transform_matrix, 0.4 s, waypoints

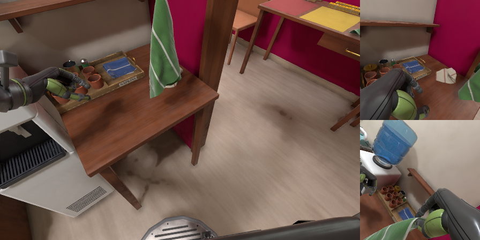R 557 -30 431, 19 26 -95, 52 79 32, 0, tips 14 41 123, 17 52 125, 7 45 63, -11 43 56, -22 42 51. L 495 209 204, 18 -67 -72, -98 -18 -8, 16, tips 15 -25 124, 15 -69 125, 6 -44 74, -10 -40 66, -21 -39 60. Base. Head -8 52. Camera 97 -9 536, 61 -9 -79, -14 -99 0
right matrix: -0.833 0.520 0.191 0.557 0.553 0.793 0.255 -0.030 -0.019 0.318 -0.948 0.431; gripper: 0.000; thumb: 0.014 0.041 0.123; index: 0.017 0.052 0.125; middle: 0.007 0.045 0.063; ring: -0.011 0.043 0.056; little: -0.022 0.042 0.051
left matrix: 0.078 -0.980 0.182 0.495 -0.724 -0.181 -0.666 0.209 0.686 -0.080 -0.724 0.204; gripper: 0.016; thumb: 0.015 -0.025 0.124; index: 0.015 -0.069 0.125; middle: 0.006 -0.044 0.074; ring: -0.010 -0.040 0.066; little: -0.021 -0.039 0.060
base: 0.000 0.000 0.000
head: -0.140 0.908

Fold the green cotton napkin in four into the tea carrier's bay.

right thumb: 0.017 0.049 0.120; index: 0.019 0.041 0.120; little: -0.021 0.041 0.052
left middle: 0.006 -0.043 0.074; little: -0.021 -0.039 0.059
head: -0.142 0.907
